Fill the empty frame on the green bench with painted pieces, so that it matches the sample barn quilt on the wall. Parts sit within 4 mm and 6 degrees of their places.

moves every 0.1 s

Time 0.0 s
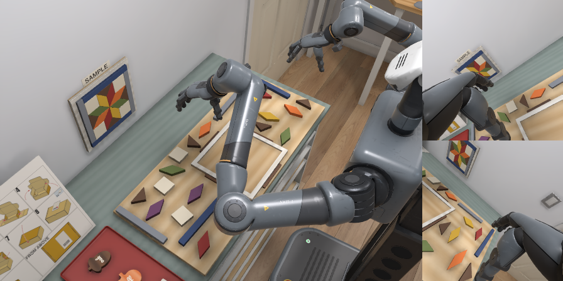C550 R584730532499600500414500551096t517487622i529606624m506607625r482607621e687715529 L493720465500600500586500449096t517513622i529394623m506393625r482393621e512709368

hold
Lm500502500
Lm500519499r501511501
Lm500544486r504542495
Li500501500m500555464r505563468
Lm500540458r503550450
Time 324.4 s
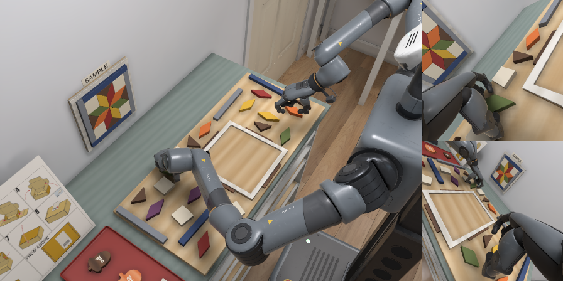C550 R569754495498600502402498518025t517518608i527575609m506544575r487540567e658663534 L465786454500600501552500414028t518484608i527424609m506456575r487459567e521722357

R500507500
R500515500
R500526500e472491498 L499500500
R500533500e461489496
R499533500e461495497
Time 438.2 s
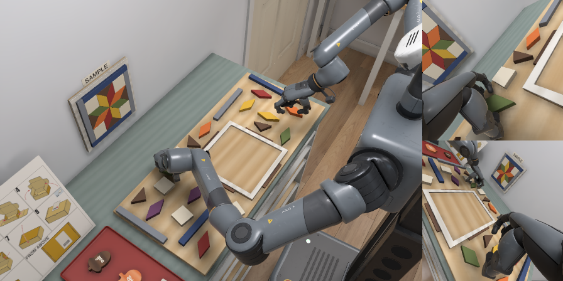C550 R569755495499600501402499518025t517518608i527575609m506544575r487540567e654657531 L465786454500600501552500414028t518484608i527424609m506456575r487459567e521722357

R501500500494504500500
R502499500487508501500
R501498500481512503500e524514503
R499495500474515505500
R494490500468518508500
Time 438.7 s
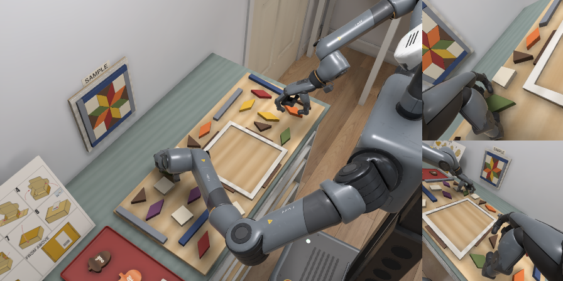C550 R568753494490594469407502537025t517518608i527575609m506544575r487540567e664664533 L465786454500600501552500414028t518484608i527424609m506456575r487459567e521722357

R489485502464522511500
R483481507461525514500e534536500
R479478514459527517500e532546498
R478477521458528519500e531551496
R481483530459530518500
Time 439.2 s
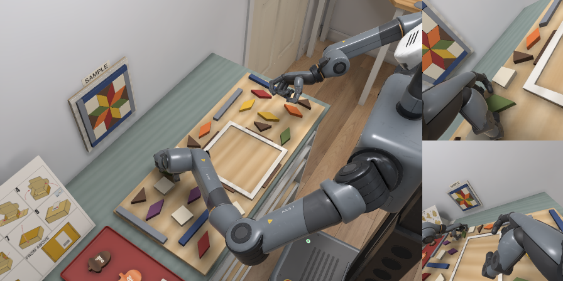C550 R558742498448551432428516567025t517518608i527575609m506544575r487540567e682685532 L465786454500600501552500414028t518484608i527424609m506456575r487459567e521722357

R485490534462530516500e519553490
R488499533466527514500e514553489
R492508530471525510500e509545489
R495513523475521507500e503537490
R497516517481516504500e501528492
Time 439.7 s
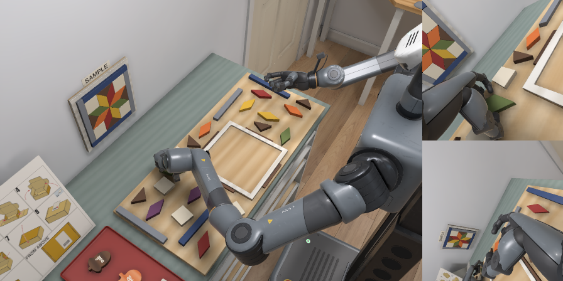C550 R551742516411495455458550576025t517518608i527575609m506544575r487540567e688710527 L465786454500600501552500414028t518484608i527424609m506456575r487459567e521722357

R498512510487511502500e499520494
R499506505493506501500e499510497
Re500501500
R501501500
hold
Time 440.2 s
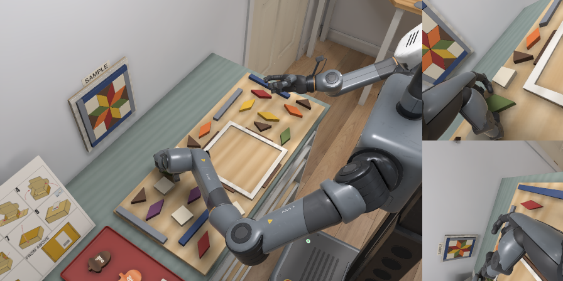C550 R551744518408490462463556574025t517518608i527575609m506544575r487540567e688716525 L465786454500600501552500414028t518484608i527424609m506456575r487459567e521722357

hold
R500499500
R500497499502498500500
R502494497506496499500
R504491495511493498500
R505489490515489497500e502478505
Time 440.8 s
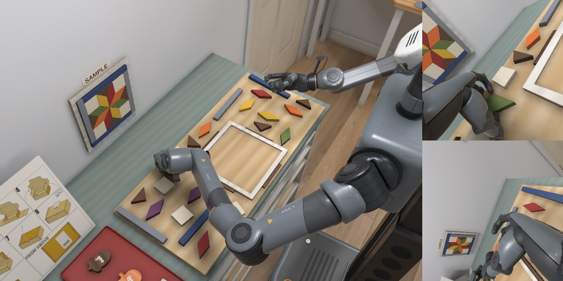C550 R552742517410495456460550577025t517518608i527575609m506544575r487540567e689712525 L465786454500600501552500414028t518484608i527424609m506456575r487459567e521722357

R506489485519485495500e502472506
R508491481523482493500e499468506
R510495477526479490500
R512502474530477488500
R514508472532475486500e488457508
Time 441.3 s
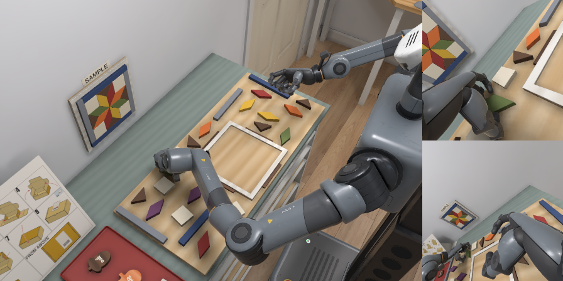C550 R557740506432533435439524575025t517518608i527575609m506544575r487540567e688695529 L465786454500600501552500414028t518484608i527424609m506456575r487459567e521722357

R516514474534475484500e482456508
R517517478535475483500e480460507
R517519484535476484500e474464505
R516517488534476485500e471466505
R512515492532478487500e468471505
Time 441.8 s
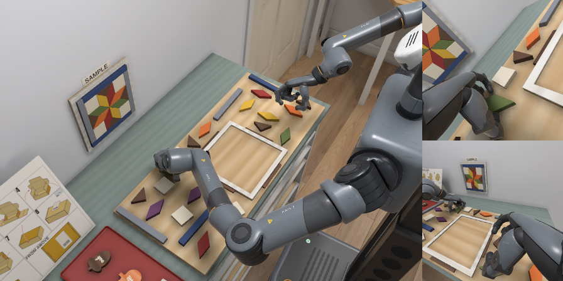C550 R567751496478585453413505550025t517518608i527575609m506544575r487540567e676674532 L465786454500600501552500414028t518484608i527424609m506456575r487459567e521722357

R507510496530480490500e468476504
R503507497527483493500e470481503
R501504497523486495500e473486502
R498501497518488498500e477490501
R497499497513491499500
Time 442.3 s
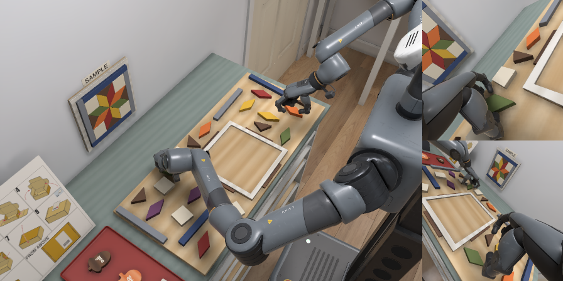C550 R570754496498600491403500525025t517518608i527575609m506544575r487540567e662664534 L465786454500600501552500414028t518484608i527424609m506456575r487459567e521722357

R498499498509494499500
hold
hold
R500500500
hold
hold
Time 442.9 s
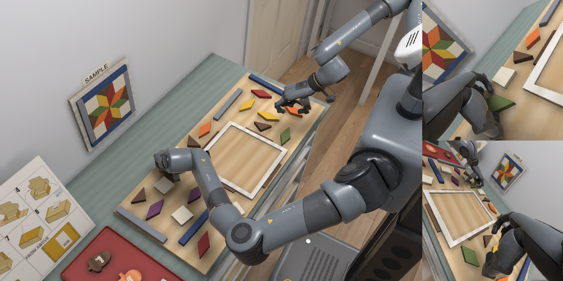C550 R569754495499600501402499518025t517518608i527575609m506544575r487540567e658662534 L465786454500600501552500414028t518484608i527424609m506456575r487459567e521722357

R500496500
R500490500
R500481500
R500476500
R500482500e511501498
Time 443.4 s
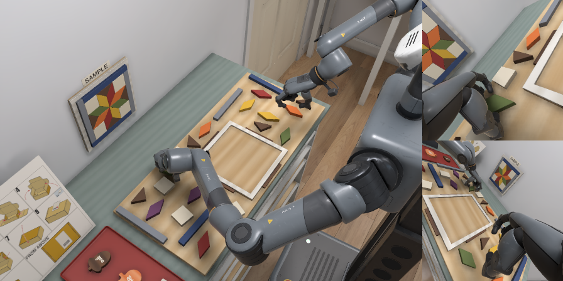C550 R569746495499600501402499518025t517518608i527575609m506544575r487540567e663664533 L465786454500600501552500414028t518484608i527424609m506456575r487459567e521722357

R500491500501500500500e505498499
R500497500e502500500
R500499500500500500500e501500500
Re501500500
hold
